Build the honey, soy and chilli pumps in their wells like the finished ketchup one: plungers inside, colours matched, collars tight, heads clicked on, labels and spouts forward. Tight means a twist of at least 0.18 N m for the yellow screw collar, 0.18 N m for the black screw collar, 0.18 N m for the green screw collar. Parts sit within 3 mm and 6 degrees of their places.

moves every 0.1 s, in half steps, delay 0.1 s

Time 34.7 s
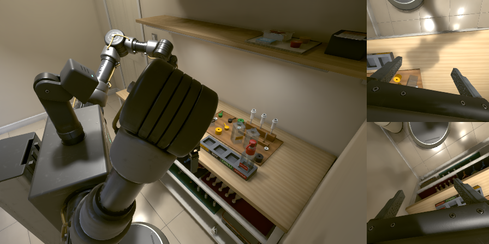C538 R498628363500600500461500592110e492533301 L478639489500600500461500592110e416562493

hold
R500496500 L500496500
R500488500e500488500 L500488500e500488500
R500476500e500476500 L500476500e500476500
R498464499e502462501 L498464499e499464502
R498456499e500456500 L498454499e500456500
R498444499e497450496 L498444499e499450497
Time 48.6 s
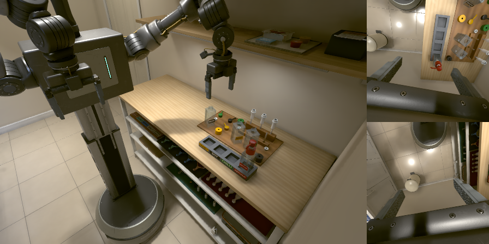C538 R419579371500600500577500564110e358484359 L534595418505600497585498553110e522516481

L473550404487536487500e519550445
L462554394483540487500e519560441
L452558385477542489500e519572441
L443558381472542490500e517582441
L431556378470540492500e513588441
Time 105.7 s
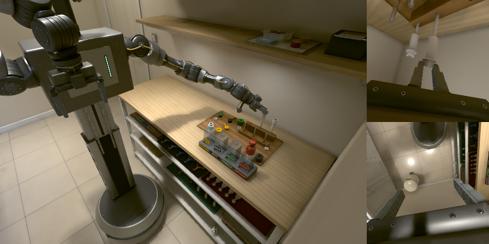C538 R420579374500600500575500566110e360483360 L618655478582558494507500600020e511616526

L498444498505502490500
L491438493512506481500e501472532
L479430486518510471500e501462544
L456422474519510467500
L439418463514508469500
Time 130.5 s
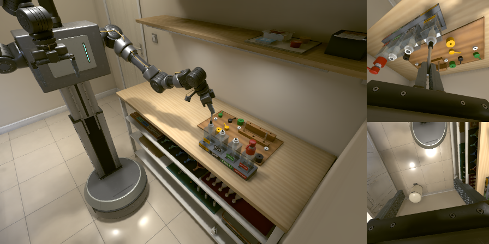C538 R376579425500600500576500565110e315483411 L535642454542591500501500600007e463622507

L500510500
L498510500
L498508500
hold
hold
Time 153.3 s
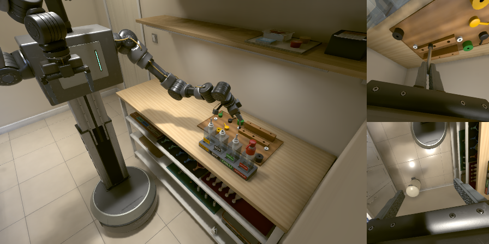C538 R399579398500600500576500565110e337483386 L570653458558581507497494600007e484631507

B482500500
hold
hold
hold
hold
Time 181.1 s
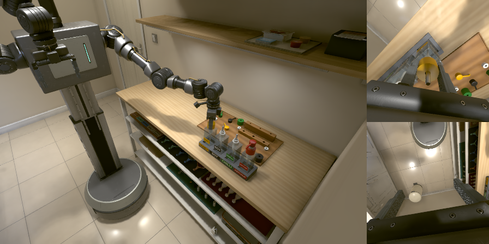C538 R377579423500600500576500565110e317483409 L533665454500600500542500591041e468610496

L500500498500616498500
L500500500498616500500
L502500500500614500500e525468512
L500500500500616500500
L500500498500616500500
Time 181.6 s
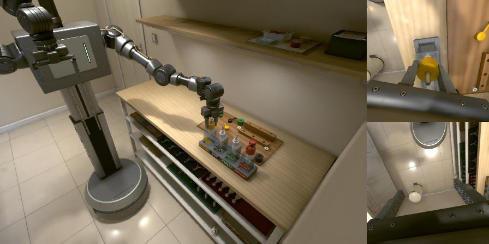C538 R377579423500600500576500565110e317483409 L533665454500600500597500525041e471607498

L500500498500616500500
L500500498500616500500
L500500500500616500500
L500500500500614500500
L502500500500614500500
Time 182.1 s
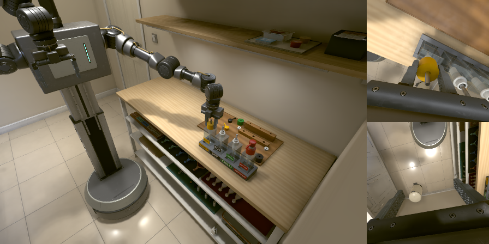C538 R377579423500600500576500565110e317483410 L533665454500600500574500433041e477596499

L502500500500616500500e502490498
L500500500500616500500
L500500500500612498500e500500500
L500500500500580498500
L502500500500546500500e498508502
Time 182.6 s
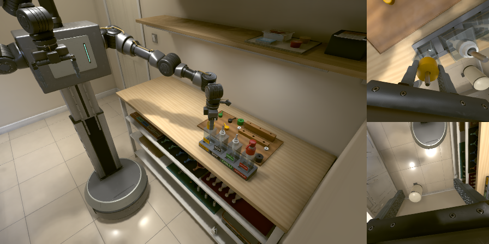C538 R377579423500600500576500565110e317483409 L533665454500600500484500401041e478592498

L502500500500522500500
L500498500500518500500
L500498500500518498500e498508502
L500498500500518498500
L500498500500516498500
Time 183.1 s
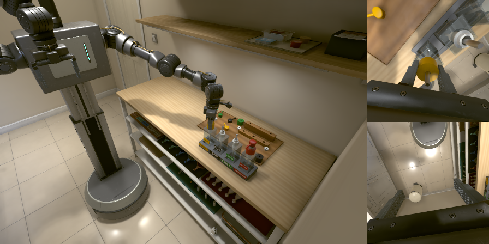C538 R377579423500600500576500565110e317483409 L533665454500600500467500406041e478594499

L500498500500516500500
L502498500500518500500
L502498500500518500500
L500498500500518498500
L500498500500518498500
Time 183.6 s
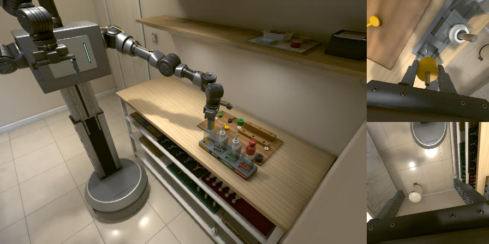C538 R377579423500600500576500565110e317483409 L533665454500600500453500412041e478592498

L500500500500518498500
L502500500500518500500
L500500500500518500500
L500498500500518498500
L500498500500516498500
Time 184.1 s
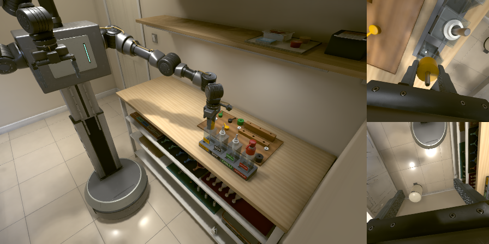C538 R377579423500600500576500565110e317483409 L533665454500600500443500418041e478592498

L500500500500494500500
hold
hold
hold
hold
L500500500500500502514
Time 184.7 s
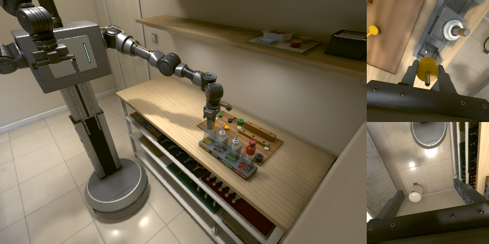C538 R377579423500600500576500565110e317483409 L533665454500600500444500417041e478592498

hold
hold
hold
L500484500e500506504
L500460500e501506508
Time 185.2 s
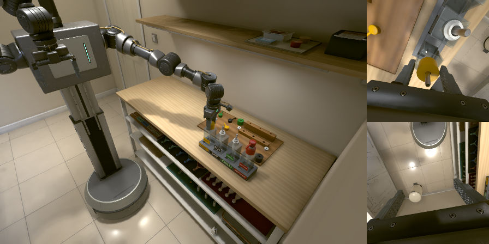C538 R377579423500600500576500565110e317483409 L533665454499600500444499417055e478591498

L500434502e506492506
L500420502
L509420511500490496482
L524434524500476494500
L543460547501458492500
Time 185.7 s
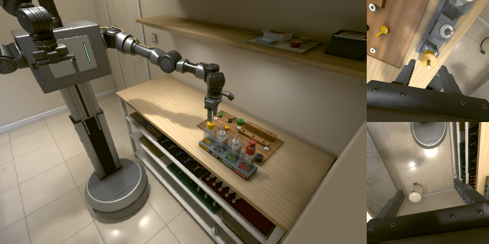C538 R377579423500600500576500565110e317483409 L535649455501600500447500415050e480588499

L557488570501444492500
L560516589501434492500
L551538596498430494500
L539552599498430494500
L527558596496430496500
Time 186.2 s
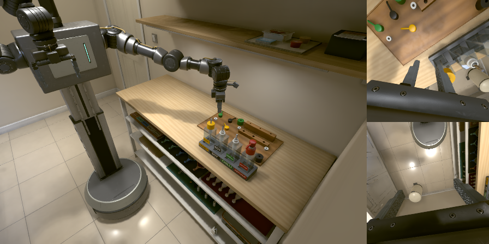C538 R377579423500600500576500565110e317483409 L547650474507600502496502400037e483590509

L515562595496432496500e490568557
L507566595496432498500e484572557
L499568594498434498500
L495566596496434500500
L487566595496436500500
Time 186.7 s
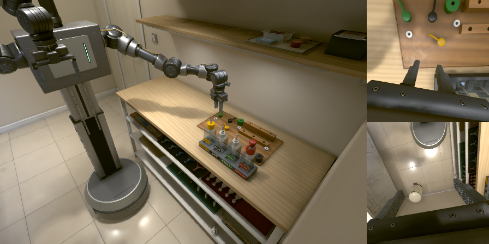C538 R377579423500600500576500565110e317483409 L550668499508600503556498417037e480609526

L481564595496436500500
L475562594496438502500
L471558596496438504500
L469550588495440508500
L471536570493444510500
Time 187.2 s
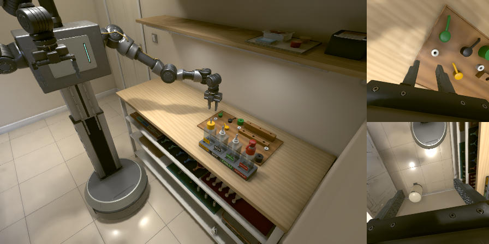C538 R377579423500600500576500565110e317483409 L544681520504600502588497453037e473621536

L478522547495458508500
L488510521498478504500
hold
hold
hold
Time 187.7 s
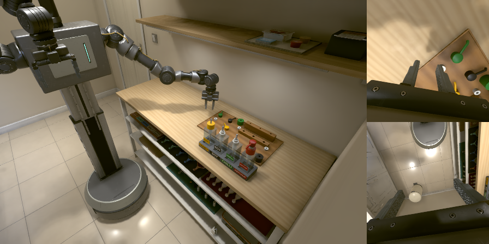C538 R377579423500600500576500565110e317483409 L541685528500600500597500475037e470625540

hold
hold
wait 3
B502500500
B508500500
L502500498 B517500500
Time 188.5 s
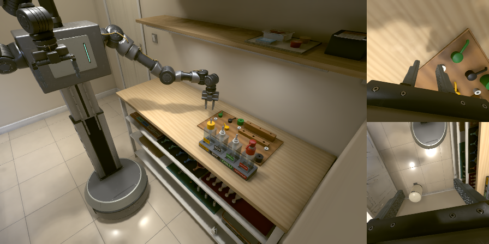C538 R377579423500600500576500565110e317483409 L541685528500600500597500475037e470625540

B527500500
B536500500
L504504494 B544500500
B551500500
B556500500
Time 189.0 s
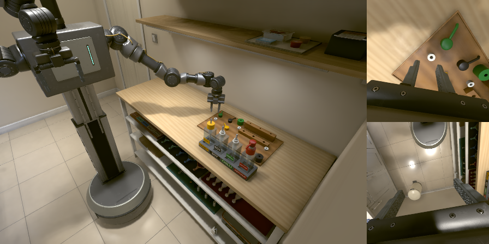C538 R387579411500600500576500565110e327483397 L551685516500600500597500475037e480625528

B561500500
B566500500
B569500500
B571500500
B570500500
